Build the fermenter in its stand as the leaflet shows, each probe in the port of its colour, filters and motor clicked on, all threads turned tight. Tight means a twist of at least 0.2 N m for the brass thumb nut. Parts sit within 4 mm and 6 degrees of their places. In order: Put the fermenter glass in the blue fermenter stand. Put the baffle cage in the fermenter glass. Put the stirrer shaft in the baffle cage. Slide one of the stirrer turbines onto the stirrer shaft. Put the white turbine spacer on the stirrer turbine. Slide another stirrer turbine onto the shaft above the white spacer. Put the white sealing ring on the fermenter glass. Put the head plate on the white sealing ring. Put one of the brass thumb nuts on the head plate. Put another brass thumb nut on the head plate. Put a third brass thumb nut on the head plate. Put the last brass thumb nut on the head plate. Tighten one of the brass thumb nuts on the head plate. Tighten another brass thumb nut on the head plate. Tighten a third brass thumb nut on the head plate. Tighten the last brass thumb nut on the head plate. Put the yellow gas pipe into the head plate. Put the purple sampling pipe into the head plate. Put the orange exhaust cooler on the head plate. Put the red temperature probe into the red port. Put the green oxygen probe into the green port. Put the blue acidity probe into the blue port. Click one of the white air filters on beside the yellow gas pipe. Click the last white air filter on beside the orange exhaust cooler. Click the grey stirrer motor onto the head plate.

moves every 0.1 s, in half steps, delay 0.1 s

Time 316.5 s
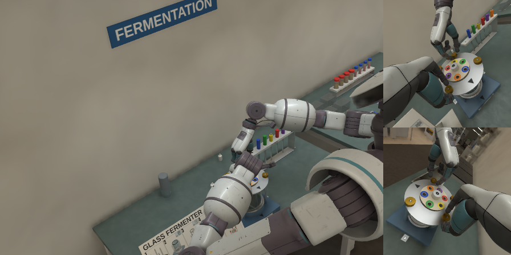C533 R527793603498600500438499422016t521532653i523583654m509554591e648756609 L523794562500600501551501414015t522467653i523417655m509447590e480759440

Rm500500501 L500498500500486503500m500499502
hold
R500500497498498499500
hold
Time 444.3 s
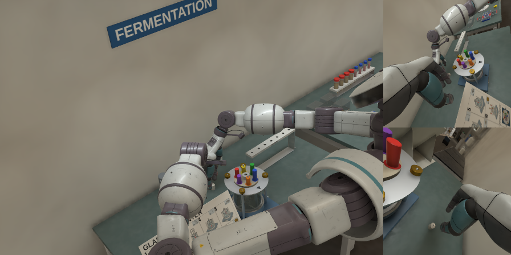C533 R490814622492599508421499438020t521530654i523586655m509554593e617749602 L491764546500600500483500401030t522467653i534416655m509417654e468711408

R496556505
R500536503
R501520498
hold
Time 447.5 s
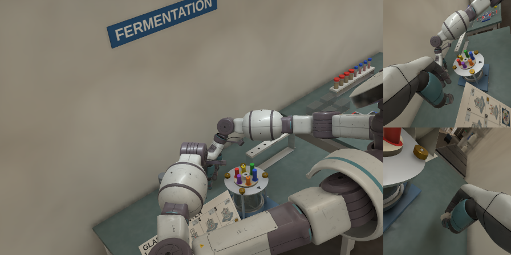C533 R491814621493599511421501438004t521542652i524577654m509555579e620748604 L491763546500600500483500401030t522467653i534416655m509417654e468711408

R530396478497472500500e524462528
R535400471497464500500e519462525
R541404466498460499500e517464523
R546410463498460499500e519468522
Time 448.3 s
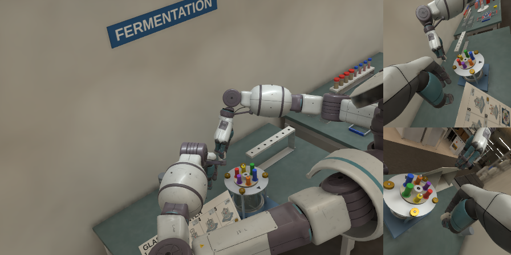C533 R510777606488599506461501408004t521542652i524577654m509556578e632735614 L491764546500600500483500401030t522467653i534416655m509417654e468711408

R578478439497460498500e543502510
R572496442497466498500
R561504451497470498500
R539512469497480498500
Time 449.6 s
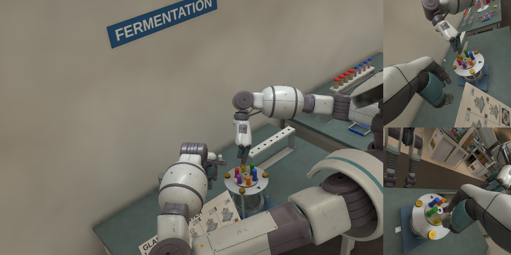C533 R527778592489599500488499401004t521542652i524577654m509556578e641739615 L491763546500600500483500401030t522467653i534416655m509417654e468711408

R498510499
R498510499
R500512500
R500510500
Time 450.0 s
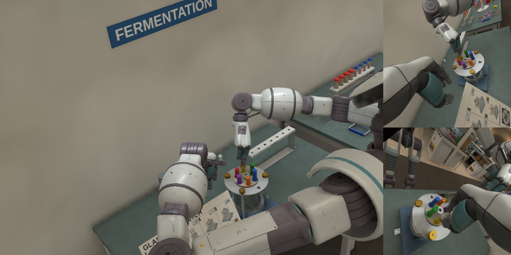C533 R527780592489599498488497401004t521542652i524577654m509556578e641740615 L491763546500600500483500401030t522467653i534416655m509417654e468711408

R500510500
R500510500
R500510500
R500500500
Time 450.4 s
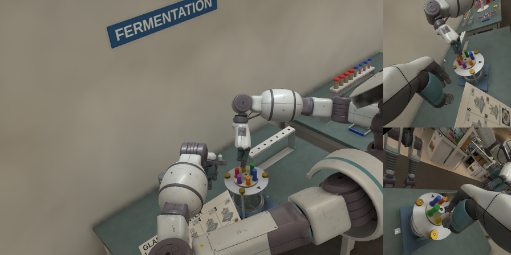C533 R527781592489599498488497401004t521542652i524577654m509556578e641741614 L491763546500600500483500401030t522467653i534416655m509417654e468711408

hold
hold
hold
Rt506530488
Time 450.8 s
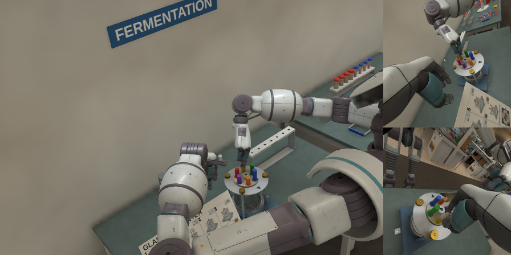C533 R527781592489599498488497401004t521542652i524577654m509556578e641741614 L491764546500600500483500401030t522467653i534416655m509417654e468711408

hold
hold
Rt505532487i506468486
R500504500t506540481i508461480
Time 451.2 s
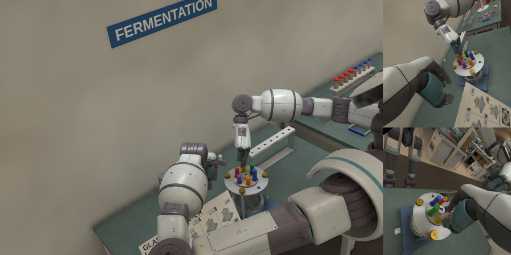C533 R527781592489599498488497401004t522542652i524577654m509556578e641741614 L491763546500600500483500401030t522467653i534416655m509417654e468711408

R500510500t507541480i508460479
R500516500t507542480i508458479
R500522500
R500526500
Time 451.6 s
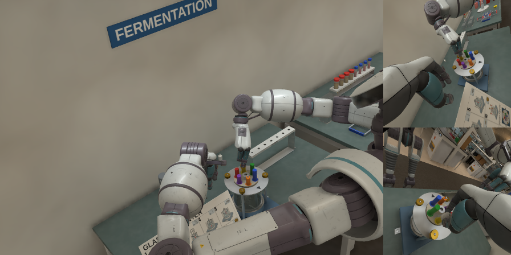C533 R527782592488599498488497401003t521543652i524577654m509556578e641741614 L492763545500600500483500401030t522467653i534416655m509417654e468711408

R500528500t506542480
hold
hold
hold
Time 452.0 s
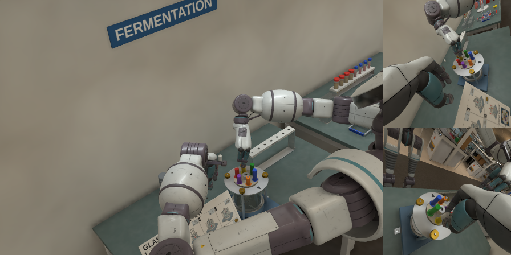C533 R527782592488599498488496401003t521543652i524577654m509556578e641742614 L492764545500600500483500401030t522467653i534416655m509417654e468711408

hold
R499502502
R499502502500500500500t505532487i506467486
R497502500t502511497i502488497
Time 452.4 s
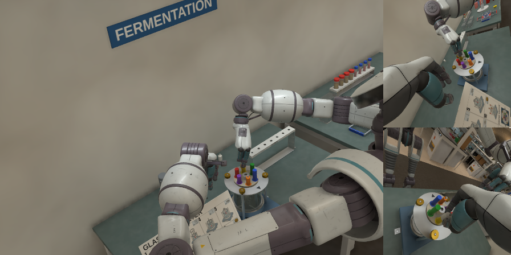C533 R527782592489599498488496401003t520543652i524577654m509556578e641742614 L492764545500600500483500401030t522467653i534416655m509417654e468711408

Rt501500500i501500500
Rt500499500
R500504500i500500499
Rt500500499i500500499
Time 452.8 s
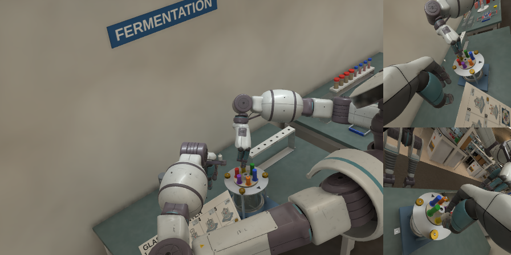C533 R527782592488599498488496401007t520540652i524579655m509556578e641742614 L492763545500600500483500401030t522467653i534416655m509417654e468711408

Rt500498500i499502500
Rt501493500i499506500m500499504
Rt501491501i498507501m500499507
Rt501494501i499504501m500501509
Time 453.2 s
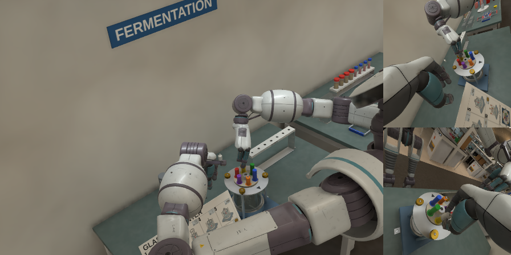C533 R527782592488599498488496401013t521536652i523583654m509555581e641742614 L491763546500600500483500401030t522467653i534416655m509417654e468711408

Ri500500501m500500508
Ri500498500m500500503
Rt500501500m499500503
Rm499500503
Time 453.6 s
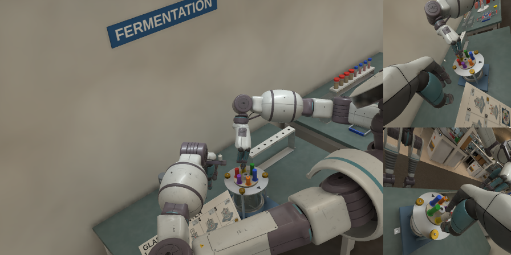C533 R527782592488599498488497401017t521532653i523584655m509555589e641742614 L491763546500600500483500401030t522467653i534416655m509417654e468711408

Rm500500504
R500498500m500500502
R500480500m500500501
R499458502t500498500i500501500
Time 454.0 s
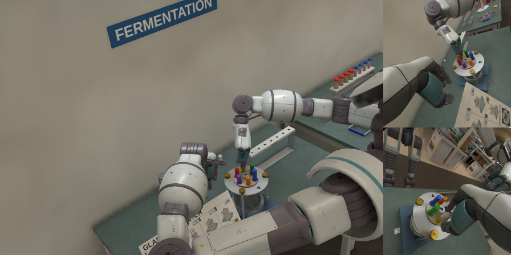C533 R527781592488599498488496401017t521532653i523584655m508555592e641741614 L491763546500600500483500401030t522467653i534416655m509417654e468711408

R497434508500502500500i500502500
R496428515500506500500t500498500e496462512
R494450528500518497500
R491482538500532497500
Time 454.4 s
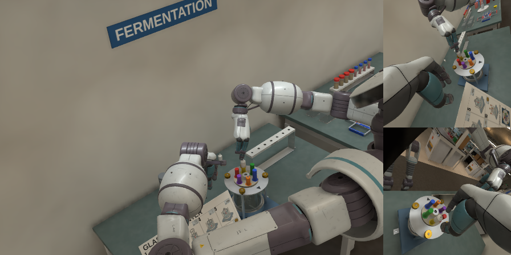C533 R526767596488599499482497402020t521530653i523586655m508555593e641735616 L491763546500600500483500401030t522467653i534416655m509417654e468711408

R487508543498538496500
R487510546498540496500
R487508543498540496500
R488510541500540497500
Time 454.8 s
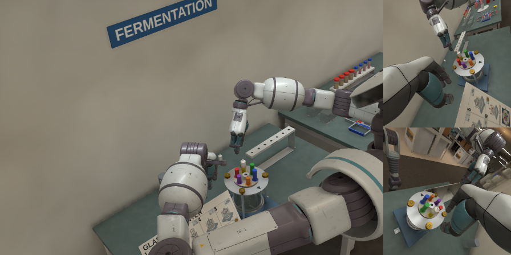C533 R523769605492600500456497410020t521530653i523586655m508555593e644735617 L491763546500600500483500401030t522467653i534416655m509417654e468711408

R488510541500540497500
R489512544500540497500e519496505
R487512546497540498500e516496505
R487510543497540498500
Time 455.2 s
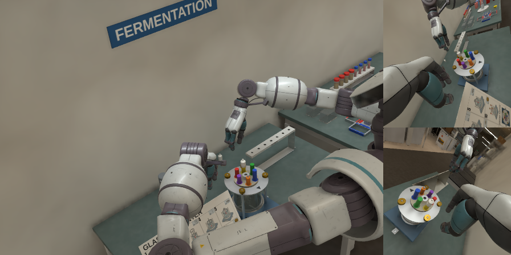C533 R521771613495600501432497427020t521530653i523586655m508555593e647734618 L491763546500600500483500401030t522467653i534416655m509417654e468711408

R488512541497540498500
R488512541498538499500
R487514543498538499500
R487516543498540499500
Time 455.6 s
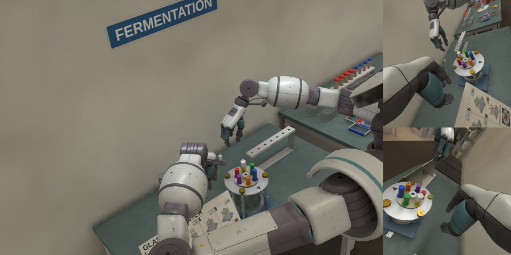C533 R518773622497600500415497448020t521530653i523586655m508555593e649735618 L491763546500600500483500401030t522467653i534416655m509417654e468711408

R488518541497540498500
R491520541497540498500
R489520540497540500500e512500501
R489520540497540500500
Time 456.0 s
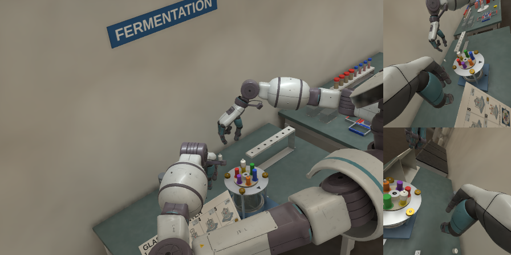C533 R516777631499600497403498475020t521530653i523586655m508555593e650735618 L491764546500600500483500401030t522467653i534416655m509417654e468711408

R489520540497540500500
R489524540497540500500
R489526537497538500500
R489526537497538500500
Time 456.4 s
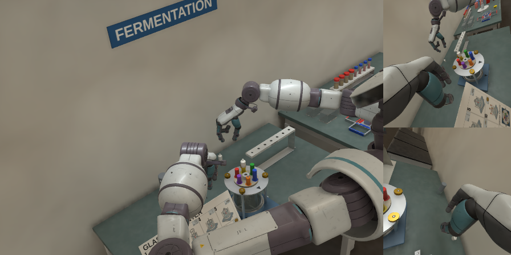C533 R514782639498600495400498503020t521530653i523586655m508555593e651736618 L491764546500600500483500401030t522467653i534416655m509417654e468711408

R490528535497540500500
R490528535497540500500
R492528534497540500500e495506496
R490530533497540500500e492506497
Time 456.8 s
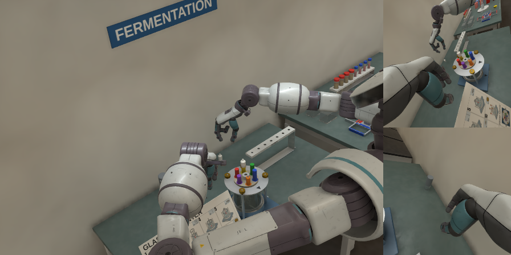C533 R512787646496600492405499530020t521530653i523586655m508555593e650738617 L491763546500600500483500401030t522467653i534416655m509417654e468711408

R492532534496540502500
R491534531498540503500
R493534532499540502500
R491532531499538502500
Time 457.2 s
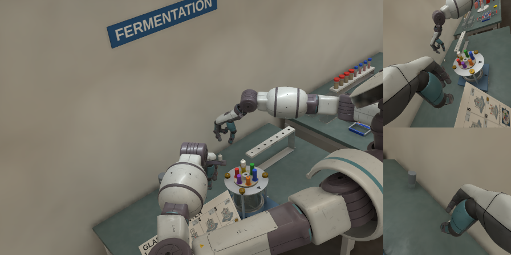C533 R510793653492599491417499556020t521530653i523586655m508555593e648741615 L491763546500600500483500401030t522467653i534416655m509417654e468711408

R491534531498540503500
R492534530498540503500
R491534528498540503500
R492532530499540502500
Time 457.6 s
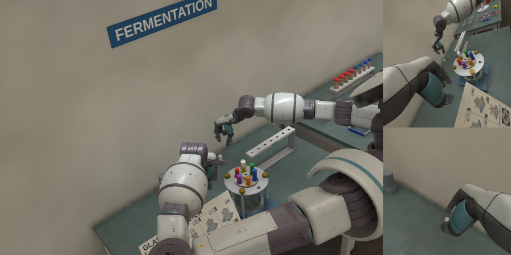C533 R508800659488599491436499577020t521530653i523586655m508555593e643745613 L491764546500600500483500401030t522467653i534416655m509417654e468711408

R492534530499540502500e470512487
R492536530500540503500
R492534530500540503500
R491534528499540504500
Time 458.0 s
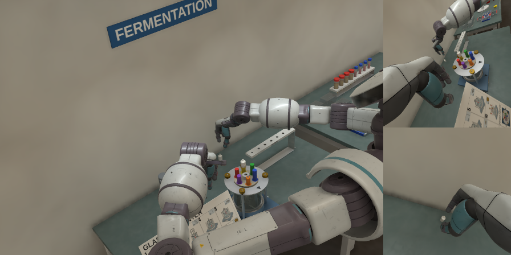C533 R506807666483598493460499592020t521530653i523586655m508555593e637748610 L491763546500600500483500401030t522467653i534416655m509417654e468711408

R492534530499540504500
R492534530500540503500
R492534530500540503500
R491532528500540503500
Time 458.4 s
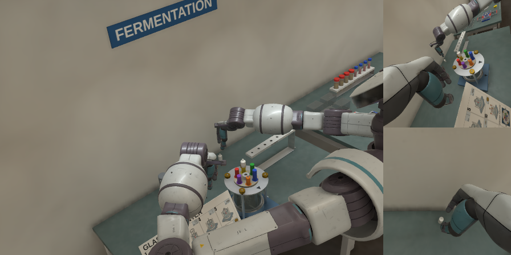C533 R504813672479598497487500599020t521530653i523586655m508555593e628751605 L491763546500600500483500401030t522467653i534416655m509417654e468711408

R491534528500540503500e441498475
R490534525500538503500
R493530522500534503500
R495530516502526501500
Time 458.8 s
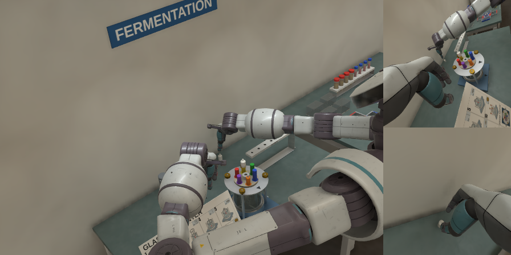C533 R502820678476597502514501599020t521530653i523586655m508555593e616751600 L491764546500600500483500401030t522467653i534416655m509417654e468711408

R497528510503516500500
R498528506
R499520502
hold
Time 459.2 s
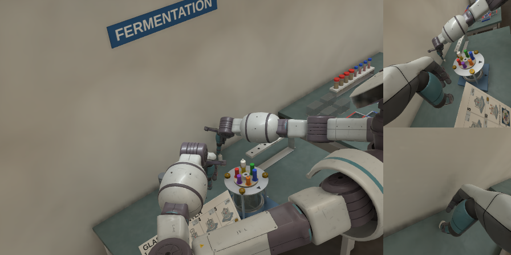C533 R502825680476597505521500598020t521530653i523586655m508555593e610751597 L491764546500600500483500401030t522467653i534416655m509417654e468711408

hold
hold
R502520497
R504540495500502500500
R504554495
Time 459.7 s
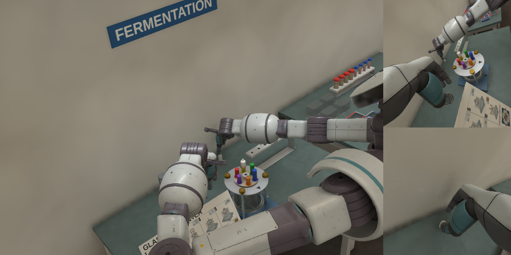C533 R502828680476597505521500598020t521530653i523586655m508555593e609753595 L491763546500600500483500401030t522467653i534416655m509417654e468711408

R500548497t500502500i500497500
R500542500t500505500i500494500
R501536498i500494500
R500520500t500505500i500495500
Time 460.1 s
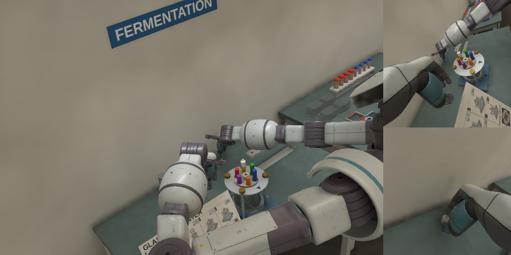C533 R502837679476597505521500598015t521533653i523582655m508555593e605754591 L491764546500600500483500401030t522467653i534416655m509417654e468711408

Rt500504500
Rt501502500i501496499
Rt501510497i502487496m500500497
Rt500502500i500496500m500500501
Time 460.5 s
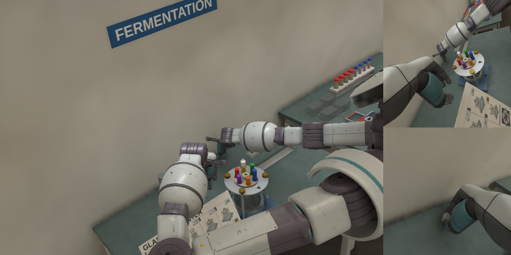C533 R503839679476597505521500598008t521537653i524577655m508555592e605754591 L491763546500600500483500401030t522467653i534416655m509417654e468711408

Rt501507499i501494499m500499500
Rt502520494i503482494m500500498
Rt504532488i506470487m500500496
Rt504532487i506469486m500500496
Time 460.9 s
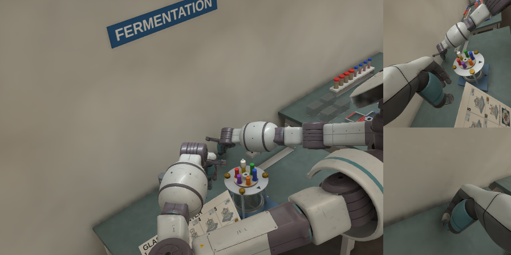C533 R503839679476597505521500598005t521539653i524575655m508554590e605754591 L491764546500600500483500401030t522467653i534416655m509417654e468711408

Rt504533487i506468485m500500496
Rm500500496
Rm500500496
Rm500500496
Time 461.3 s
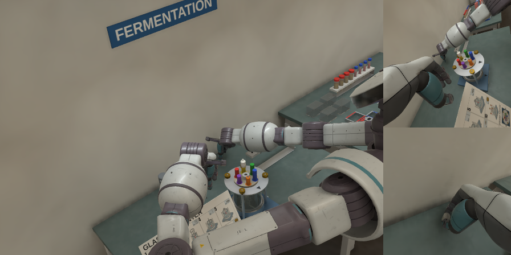C533 R503839679476597505521500598004t520540653i525575655m509555585e605754591 L491764546500600500483500401030t522467653i534416655m509417654e468711408

hold
R501496498t506533487m500500496
R502480494500498500500
R504462488500492500500e550502531
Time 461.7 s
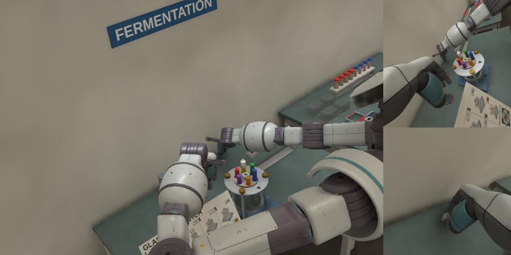C533 R503838679476597505521500598004t519540653i526574654m509555581e607755592 L491764546500600500483500401030t522467653i534416655m509417654e468711408

R510442470499482502500t507533487m500501498e583508546
R515432451499472502500e605510551
R520426435498464499500e612508548
R519422429498460499500e604500545
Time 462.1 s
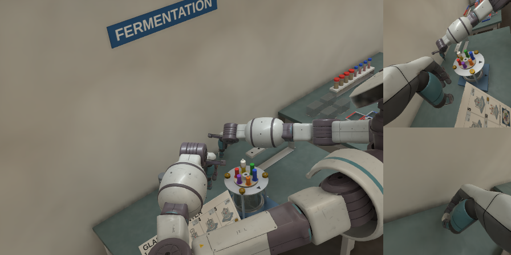C533 R505826672475597503507499600004t520540653i526574654m509556578e626756601 L491764546500600500483500401030t522467653i534416655m509417654e468711408

R519420426497458500500e593492539
R518420428497458500500t508533487i504468486e584484535
R518418428497458500500e572476531
R518420428497458500500e565474527
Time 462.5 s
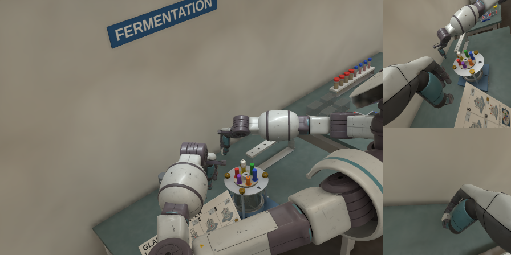C533 R509810656476597496479499598004t520540653i526574655m509556578e643754608 L491763546500600500483500401030t522467653i534416655m509417654e468711408

R518418428497458500500e559472525
R519420426497458500500e553470523
R519426423497458500500e549470522
R519424423497460500500
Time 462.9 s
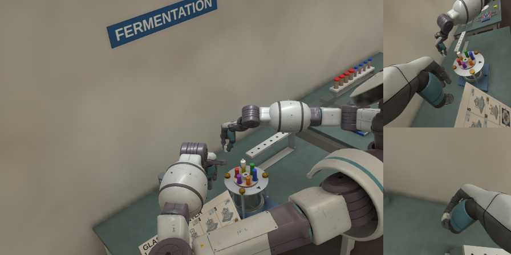C533 R513795641478597489452499588004t521540653i526574655m509556578e655748613 L491764546500600500483500401030t522467653i534416655m509417654e468711408

R519428419498460499500t509533487
R521430417498458499500
R520436412497458500500
R520440412497458500500e525470514
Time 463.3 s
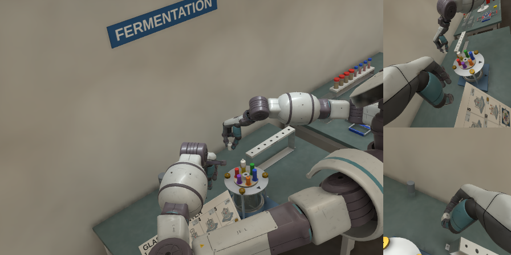C533 R517780624482597484430499571005t523540653i526574655m509556578e662743616 L491763546500600500483500401030t522467653i534416655m509417654e468711408

R521444407498458499500e520470513
R522446409498460499500e515472509
R523452404497460498500e511480506
R523454404497458500500e507482508
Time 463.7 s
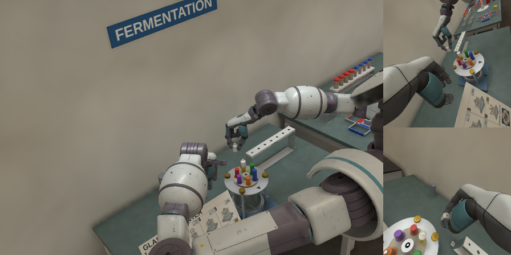C533 R522769605488597480413499549005t523540653i526575655m509556578e665738618 L491763546500600500483500401030t522467653i534416655m509417654e468711408

R523460401497458500500e502484507
R523466401498460499500
R522486403498464499500
R521520407498470499500
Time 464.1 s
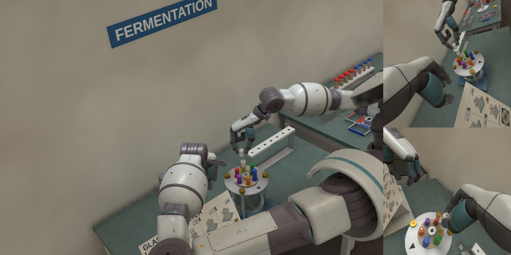C533 R527762585494597478403499523005t523540653i526575655m509556578e665736619 L491763546500600500483500401030t522467653i534416655m509417654e468711408

R514552433497480498500
R508562463
R504556488
R502540497499500502500
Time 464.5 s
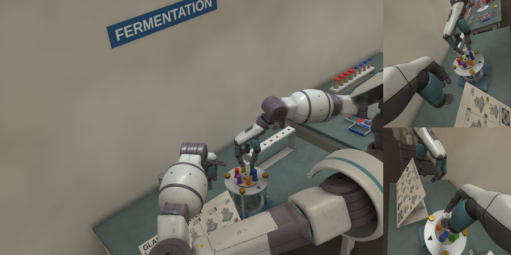C533 R530772573498597476401500511005t523540653i526575655m509556578e666742617 L491764546500600500483500401030t522467653i534416655m509417654e468711408

R500520500
hold
hold
hold
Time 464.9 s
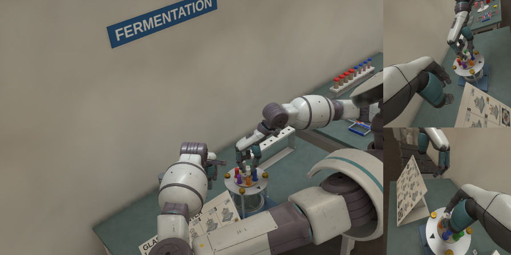C533 R530775573497597476401500511005t523540653i526575655m509556578e667744616 L491763546500600500483500401030t522467653i534416655m509417654e468711408

R499502502
R499504502503500500500
R496506502506500499500
R497508500506500499500
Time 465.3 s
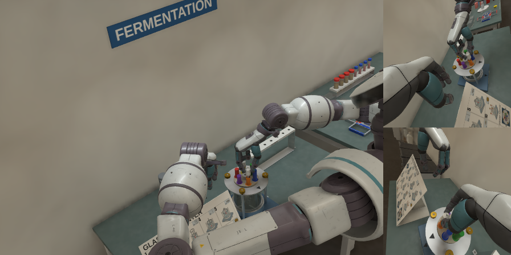C533 R530776573497597478401500511005t523540653i526575655m509556578e666744616 L491764546500600500483500401030t522467653i534416655m509417654e468711408

R499510502
R500512500
R500512500
R500512500
